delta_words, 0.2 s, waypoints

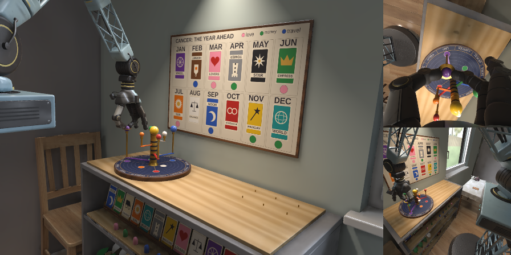R -288 230 1298, 0 100 0, 52 0 86, 17, tips 0 -22 158, 30 95 176, 0 18 161, -30 95 177. Camera 1301, 1 16 99, 100 -5 0

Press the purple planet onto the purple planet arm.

R right 0 close 15t500511494i500501500m500482490r500501500
